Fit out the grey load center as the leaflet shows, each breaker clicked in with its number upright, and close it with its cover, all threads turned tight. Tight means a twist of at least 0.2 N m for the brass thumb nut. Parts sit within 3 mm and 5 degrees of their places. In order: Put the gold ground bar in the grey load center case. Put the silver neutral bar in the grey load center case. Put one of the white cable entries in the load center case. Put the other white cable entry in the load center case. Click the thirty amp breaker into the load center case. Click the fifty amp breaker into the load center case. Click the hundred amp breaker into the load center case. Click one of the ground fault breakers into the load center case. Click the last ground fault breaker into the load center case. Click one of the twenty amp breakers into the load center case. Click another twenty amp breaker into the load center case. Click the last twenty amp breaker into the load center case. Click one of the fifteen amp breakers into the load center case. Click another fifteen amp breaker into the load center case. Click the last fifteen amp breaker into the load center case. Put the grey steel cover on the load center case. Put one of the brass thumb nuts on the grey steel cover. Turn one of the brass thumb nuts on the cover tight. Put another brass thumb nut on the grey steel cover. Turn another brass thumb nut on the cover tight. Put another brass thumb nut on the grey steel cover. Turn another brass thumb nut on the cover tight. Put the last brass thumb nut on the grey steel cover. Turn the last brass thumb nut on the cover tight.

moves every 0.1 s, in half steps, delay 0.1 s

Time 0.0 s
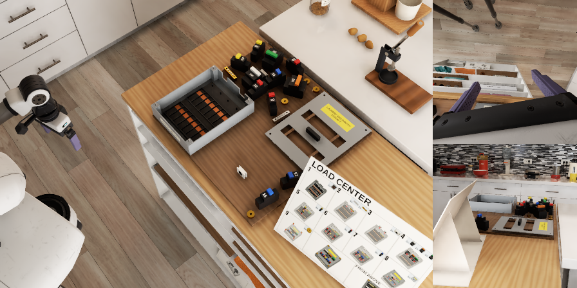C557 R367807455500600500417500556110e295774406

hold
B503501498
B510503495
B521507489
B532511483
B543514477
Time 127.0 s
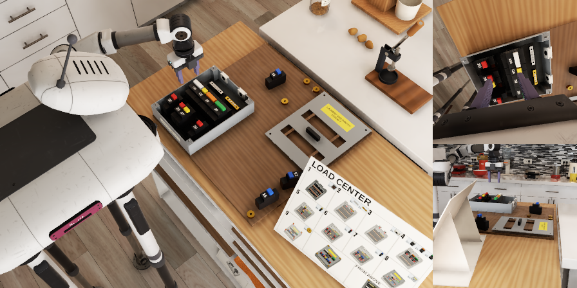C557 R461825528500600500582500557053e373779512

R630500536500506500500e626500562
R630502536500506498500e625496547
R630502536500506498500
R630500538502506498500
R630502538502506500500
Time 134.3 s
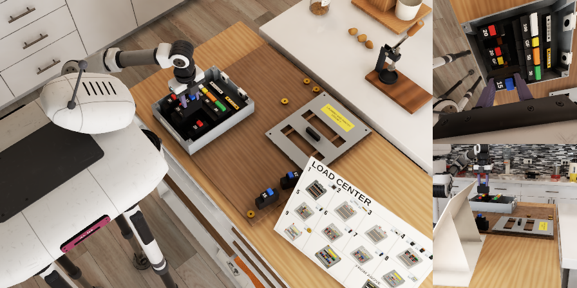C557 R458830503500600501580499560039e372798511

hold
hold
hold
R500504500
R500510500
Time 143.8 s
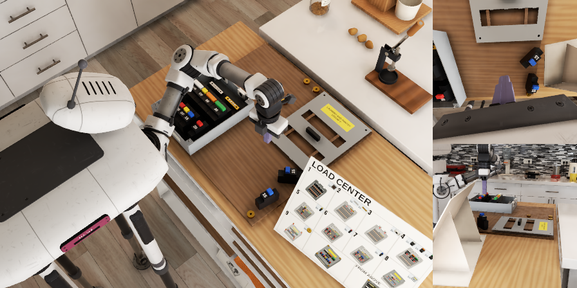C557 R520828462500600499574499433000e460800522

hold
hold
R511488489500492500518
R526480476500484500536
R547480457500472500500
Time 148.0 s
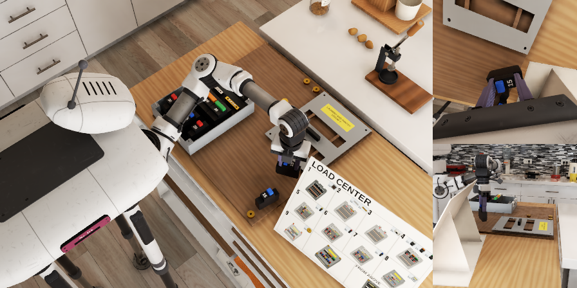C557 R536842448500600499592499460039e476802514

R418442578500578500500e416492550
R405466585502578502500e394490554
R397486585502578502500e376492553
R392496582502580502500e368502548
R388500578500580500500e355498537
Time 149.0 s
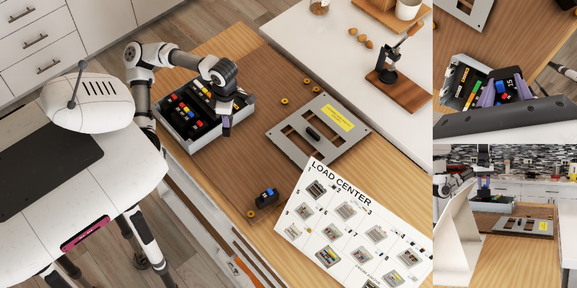C557 R487829485500600500478500403039e416802531

R392504550500574502500e356516461
R411510539500566502500e383518459
R438516527500550502500e416514466
R461518517500536502500e444510476
R481514509500520500500e471506486
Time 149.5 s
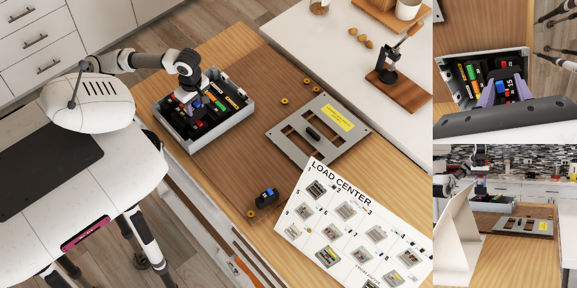C557 R463830495500600500429500429039e383806522

R494506504500508500500
hold
hold
R500504498e496492494
R500510498e491488489
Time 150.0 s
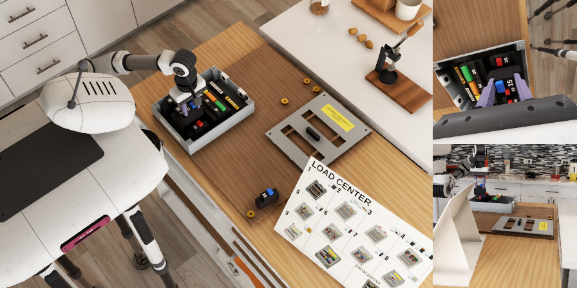C557 R460832497500600500421499439039e379807520

R500514500e487486485
R500518502500500500500e487490487
R500520500e491496491
R500520500
R500520500
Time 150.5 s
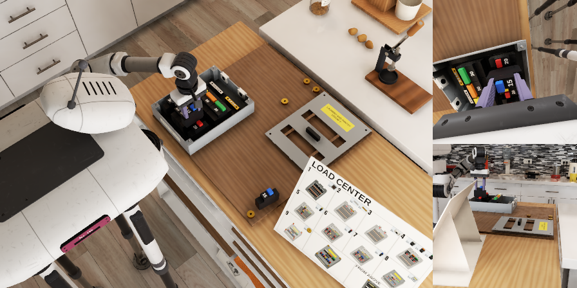C557 R460836497499600500421499439039e376804518

R500518500
R500512500
hold
hold
hold
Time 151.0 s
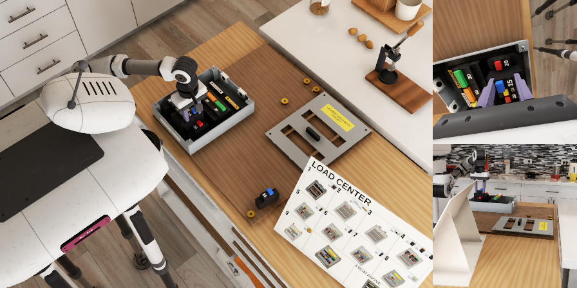C557 R460840497499600500421499439039e376806518

R500510500e494496496
R500524500e489492489
R500534500e483486483
R500536500e487492487
R500532500
R500528500
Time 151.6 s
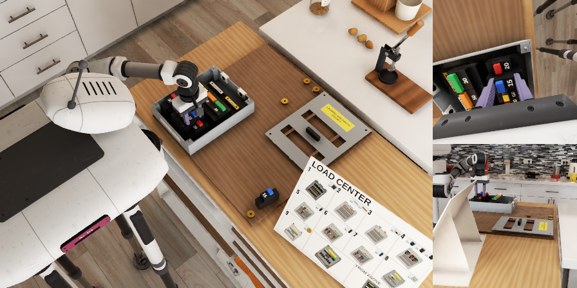C557 R460846497499600500421499439039e373804516

R500522500
R500518500
R500516500
R500516500
R500516500
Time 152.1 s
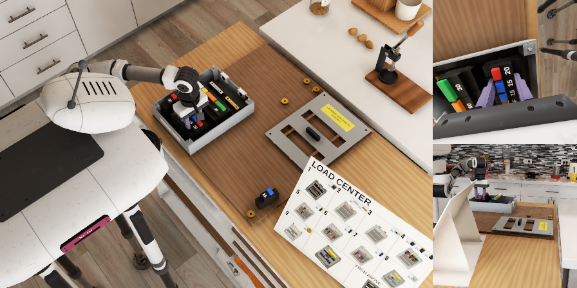C557 R460851497499600499421499439039e373807516

R500522500
hold
hold
R500512500
R500502500
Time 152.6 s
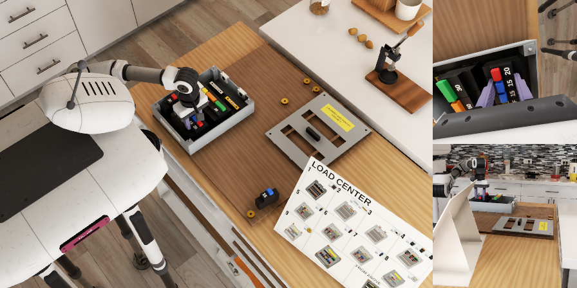C557 R460852497500600500421500439039e373807516

R500498500
R500494500
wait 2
R500500500
R500504500500500500511
hold
R500506500
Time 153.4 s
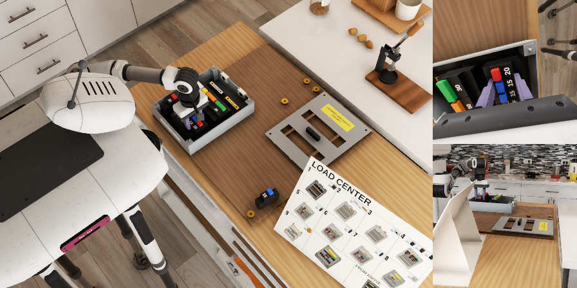C557 R460852497500600500421500439039e373807516

hold
hold
hold
R500486500
R504468496
R525456486
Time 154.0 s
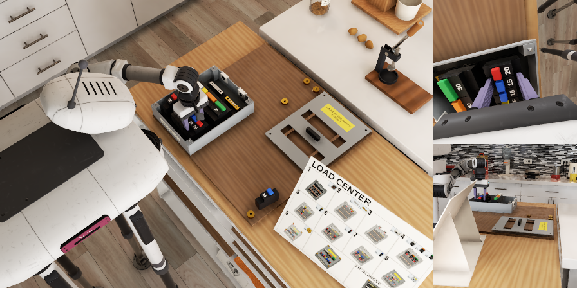C557 R460850497500600500421500439050e373807516

R550456472500502500503
R580468456500504500500
R601482441500504500500e637464548
R609494432500504500500e664492558
R610500430500506500500e673508549
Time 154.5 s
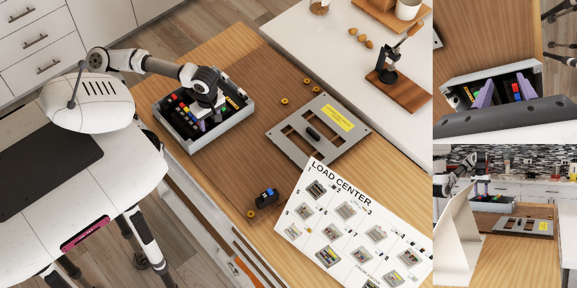C557 R477842487499600500419499441053e392796522

R606500426500506498500e666502526
R602500419498506498500e664510512
R597500413498506498500e657502492
R589502406e652504477
R578502396500506498500e645502465
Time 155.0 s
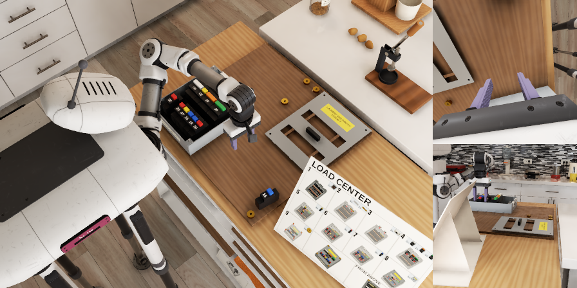C557 R503842467499600500416499445053e434797529

R566502389500506498500e634500454
R553502382500506498500e630510446
R539502381500506498500e617504437
R526506390498506498500e591496439
R517510409e572504447
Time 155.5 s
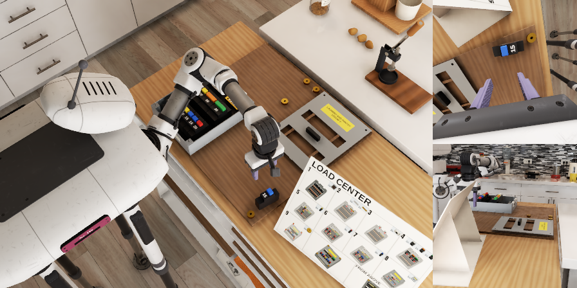C557 R517842441499600500414500449053e469797516

R509518438498502500500e559528466
R505522464500502500500e542532481
R501516486e519518493
R500506496e504504498
hold
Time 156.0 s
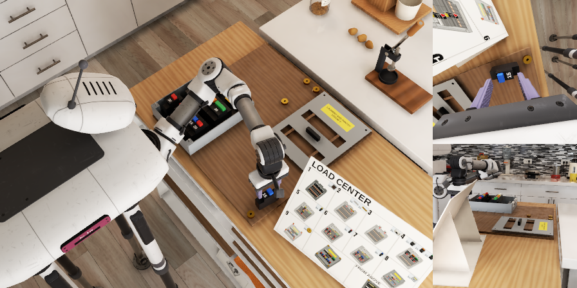C557 R519846427500600500413500451053e482801508

hold
R500514500
R498528500
R500536502
R500534502
R500528500
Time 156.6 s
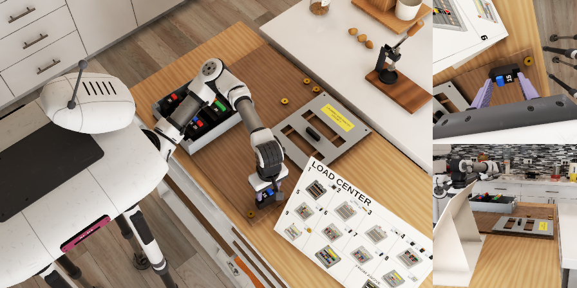C557 R519850427500600500413500451053e482803508

R500518500
R500510500
hold
hold
hold
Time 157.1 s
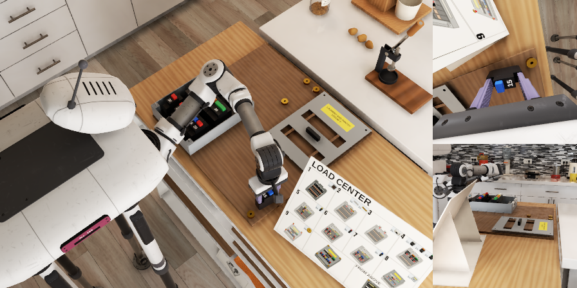C557 R519855427500600500413500451053e483804509

R500500500500500500460
R500500500500500500460
R500500500500500500460
hold
hold
R500500500500500500460
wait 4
R500478502
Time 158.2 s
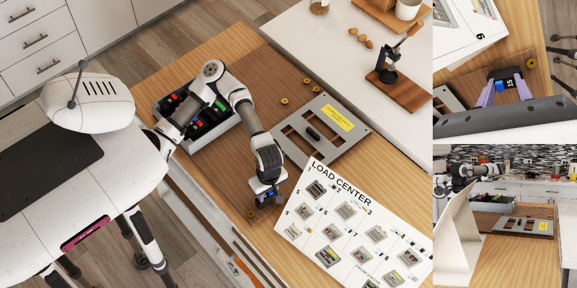C557 R519855427500600500413500451039e483804509

R500452506500498500500
R497426518
R492412531500496500500
R485410561
R477418589500496500500
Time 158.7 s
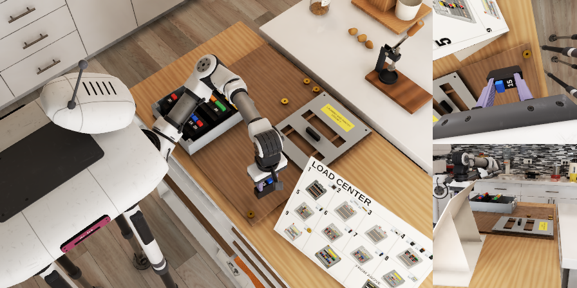C557 R518839431500600500414500449039e479799510

R470442612
R463466622500496500500
R455486625502496502500e391514562
R447496624502496502500e378512555
R437500620502496500500e360502544
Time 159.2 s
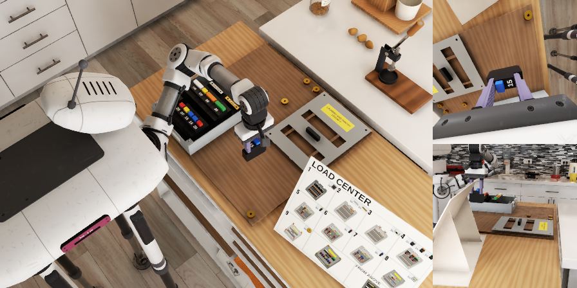C557 R509829460500600500416500446039e457800524

R429500615500496500500e353504533
R418500608500496500500e344500518
R410500602500496500500e341498502
R403500593502496500500e337494486
R397500587502496502500e342498472
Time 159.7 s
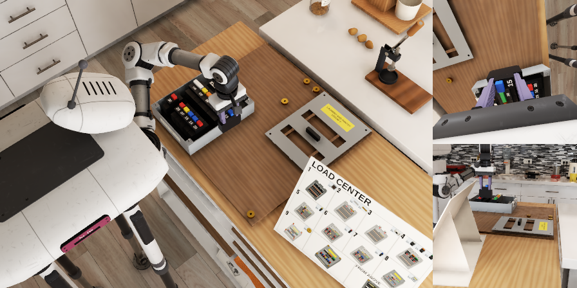C557 R489829488501600500418501443039e419801531

R392500582500496502500e345502456
R390500580500496502500e346500440
R386500574500496500500e353500425
R387502568500496500500e368502416
R399504559500496500500e392500416
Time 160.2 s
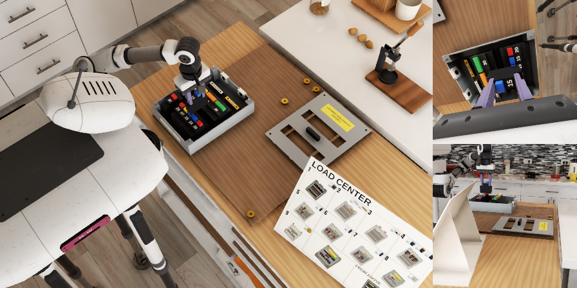C557 R461829507501600500419501441039e379801518

R416508550500496502500e419502430
R441514534e446498446
R464518521e465490457
R483514511e482490475
hold
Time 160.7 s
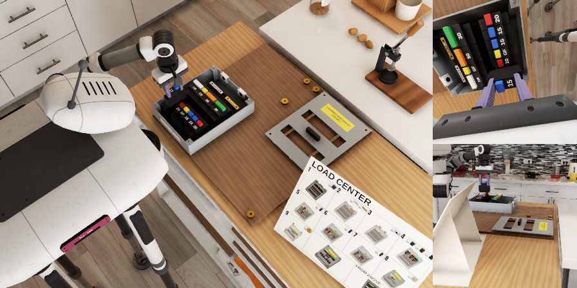C557 R444832517501600499421500439039e360801502

hold
hold
R502504498
R502508498
R500514500
R500518500
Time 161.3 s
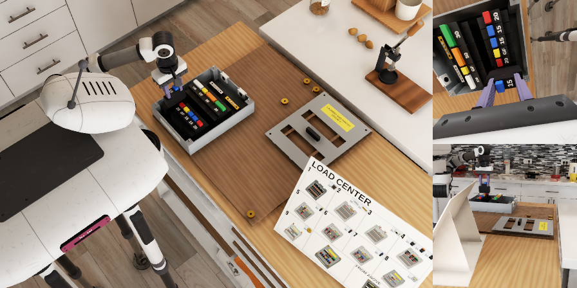C557 R444833517501600500421500439039e359801501

R500520500
R500520500
R500520500502498500500
R500520500
R500512500500500500500
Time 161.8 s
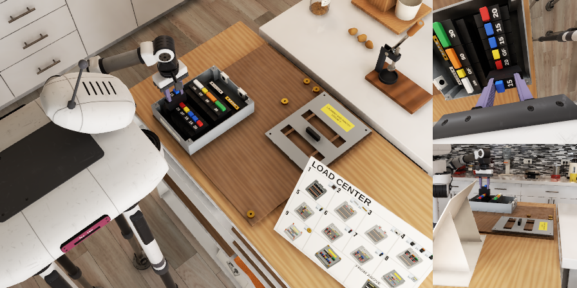C557 R444838517501600500421500439039e358804501

R500504500
hold
hold
R500510500
R500524500
R500534500
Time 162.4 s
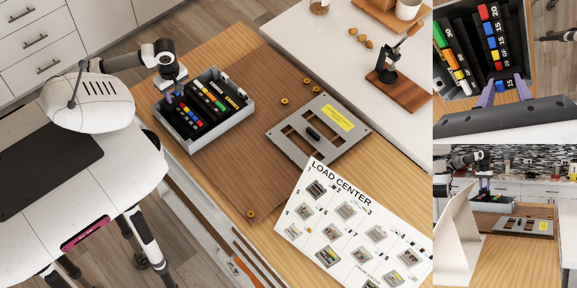C557 R444841517501600500421500439039e358805501

R500536500
R500534500
R500530500
R500522500
R500516500e498502498
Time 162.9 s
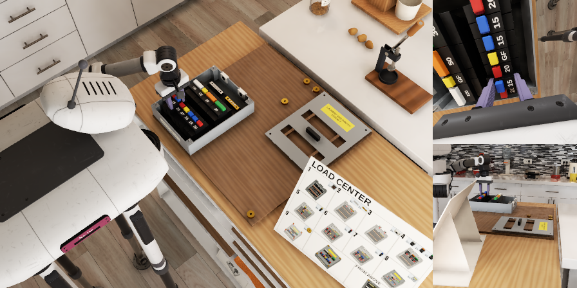C557 R444849517501600500421500439039e357809502

R500514500e496500496
R500516500
R500516500
R500522500
hold
